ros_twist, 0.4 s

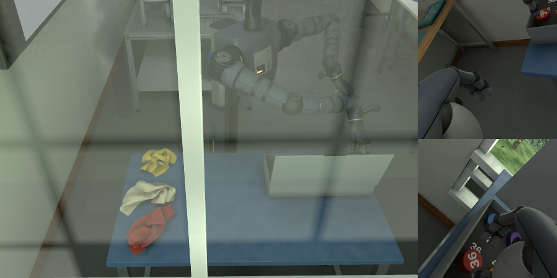R 609 82 105, 4 -3 -100, 78 -62 5, 38, tips 15 20 124, 24 73 125, 6 73 125, -10 40 66, -21 39 58. L 397 281 163, 0 0 -100, -100 1 0, 60, tips 15 -9 124, 24 -84 125, 7 -85 125, -10 -40 66, -21 -39 60. Base. Camera 1127 -1390 1272, -56 57 -60, 72 69 -2

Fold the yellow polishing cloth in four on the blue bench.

right_twist: {linear: {x: -0.027, y: -0.006, z: 0.048}, angular: {x: 0.00, y: 0.00, z: 0.00}}
right_gripper: {position: 0.038}
right_thumb: {thumb_x: 0.000, thumb_y: 0.000, thumb_z: 0.000}
right_index: {index_x: 0.000, index_y: 0.000, index_z: 0.000}
right_middle: {middle_x: 0.000, middle_y: 0.000, middle_z: 0.000}
right_ring: {ring_x: 0.000, ring_y: 0.000, ring_z: 0.000}
right_little: {little_x: 0.000, little_y: 0.000, little_z: 0.000}
left_twist: {linear: {x: 0.000, y: 0.000, z: 0.000}, angular: {x: 0.00, y: 0.00, z: 0.00}}
left_gripper: {position: 0.060}
left_thumb: {thumb_x: 0.000, thumb_y: 0.000, thumb_z: 0.000}
left_index: {index_x: 0.000, index_y: 0.000, index_z: 0.000}
left_middle: {middle_x: 0.000, middle_y: 0.000, middle_z: 0.000}
left_ring: {ring_x: 0.000, ring_y: 0.000, ring_z: 0.000}
left_little: {little_x: 0.000, little_y: 0.000, little_z: 0.000}
cmd_vel: {linear: {x: 0.000, y: 0.000}, angular: {z: 0.000}}
